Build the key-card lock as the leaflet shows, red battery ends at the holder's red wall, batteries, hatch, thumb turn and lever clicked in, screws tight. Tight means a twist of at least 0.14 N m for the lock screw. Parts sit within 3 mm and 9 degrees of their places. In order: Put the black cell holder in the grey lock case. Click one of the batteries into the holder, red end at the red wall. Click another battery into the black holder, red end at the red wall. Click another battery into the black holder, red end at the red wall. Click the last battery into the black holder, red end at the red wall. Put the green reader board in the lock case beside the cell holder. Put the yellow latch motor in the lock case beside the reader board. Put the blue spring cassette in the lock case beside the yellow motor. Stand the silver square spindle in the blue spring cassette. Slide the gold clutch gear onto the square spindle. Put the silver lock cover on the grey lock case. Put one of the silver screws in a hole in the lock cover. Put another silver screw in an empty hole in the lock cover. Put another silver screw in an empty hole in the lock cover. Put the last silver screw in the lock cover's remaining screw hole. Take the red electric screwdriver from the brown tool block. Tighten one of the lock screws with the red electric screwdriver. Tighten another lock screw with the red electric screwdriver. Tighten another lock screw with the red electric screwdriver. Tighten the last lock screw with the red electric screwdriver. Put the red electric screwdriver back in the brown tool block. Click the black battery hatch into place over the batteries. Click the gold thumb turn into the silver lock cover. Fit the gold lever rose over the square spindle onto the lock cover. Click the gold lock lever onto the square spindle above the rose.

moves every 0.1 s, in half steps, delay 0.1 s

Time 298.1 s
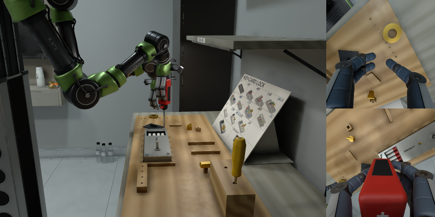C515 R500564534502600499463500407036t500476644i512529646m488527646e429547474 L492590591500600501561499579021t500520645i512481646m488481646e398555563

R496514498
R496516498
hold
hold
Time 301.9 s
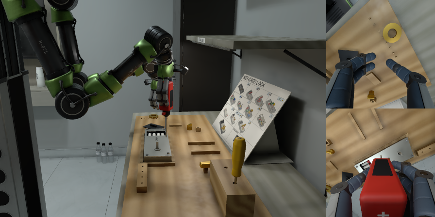C515 R501560497502600499465500406036t500476644i512529646m488527646e425551460 L492590591500600501561499579021t500520645i512481646m488481646e398555563

R504496368498504500500
R502504385498504500500
R501508407
R499508443
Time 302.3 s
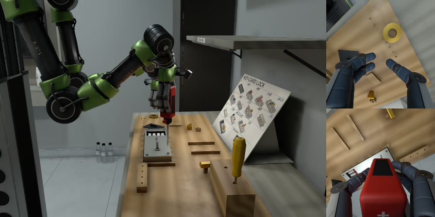C515 R502561475502600499463499407036t500476644i512529646m488527646e423552454 L492590591500600501561499579021t500520645i512481646m488481646e398555563

R499502474
hold
hold
hold
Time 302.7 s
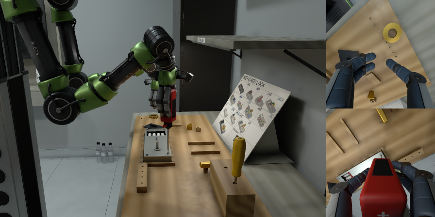C515 R503562469502600498462499407036t500476644i512529646m488527646e422552452 L492590591500600501561499579021t500520645i512481646m488481646e398555563

hold
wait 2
R496498502
hold
hold
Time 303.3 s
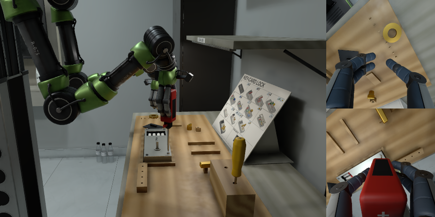C515 R503562469502600498462499407036t500476644i512529646m488527646e422552452 L492590591500600501561499579021t500520645i512481646m488481646e398555563

R498496502
hold
Ri500469488
R498500500
R500506498502500500500
R500510498
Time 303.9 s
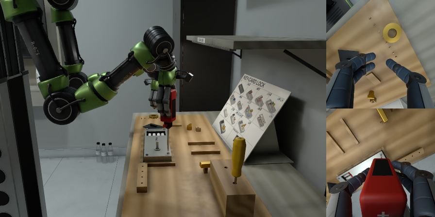C515 R503562470502600498462499407036t500476644i512529646m488527646e422552452 L492590591500600501561499579021t500520645i512481646m488481646e398555563

R500514498
R498514500
R498516500
R498516500
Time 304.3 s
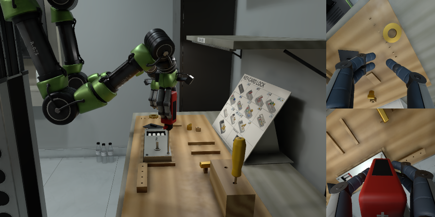C515 R503564470502600499462500407036t500476644i512529646m488527646e421552452 L492590591500600501561499579021t500520645i512481646m488481646e398555563

R498516500500500502500
hold
hold
Rt500535482i500470490m500468488
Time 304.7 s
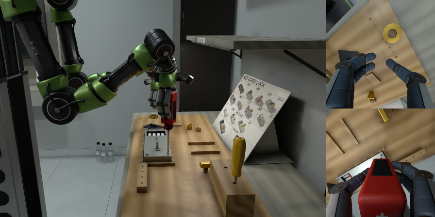C515 R503564470502600498463499407035t500475644i512529646m488527646e422552452 L492590591500600501561499579021t500520645i512481646m488481646e398555563

R496514498
hold
hold
R496512500
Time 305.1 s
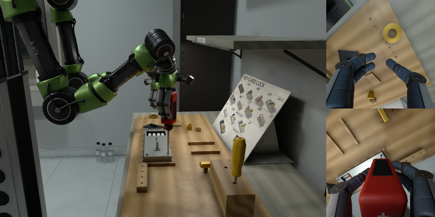C515 R503564470502600498463499407035t500476644i512529646m488527646e422552452 L492590591500600501561499579021t500520645i512481646m488481646e398555563

hold
R496512500
R496514500
hold
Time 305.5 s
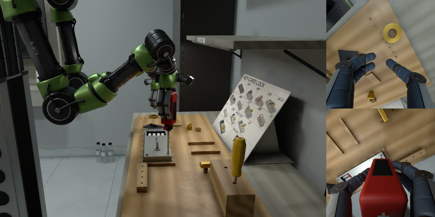C515 R503564470502600498463499407035t500476644i512529646m488527646e422552452 L492590591500600501561499579021t500520645i512481646m488481646e398555563

hold
hold
hold
R498514500
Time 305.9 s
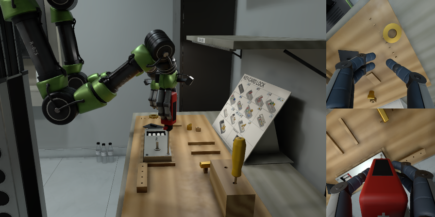C515 R503564470502600498463499407035t500476644i512529646m488527646e421552452 L492590591500600501561499579021t500520645i512481646m488481646e398555563

hold
R496514500
hold
hold
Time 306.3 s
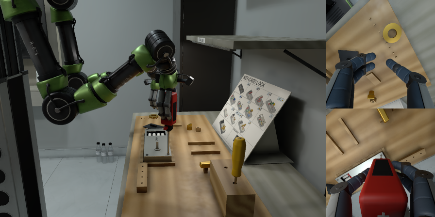C515 R503565470502600498463499407035t500476644i512529646m488527646e421552452 L492590591500600501561499579021t500520645i512481646m488481646e398555563

hold
R496514500
hold
hold
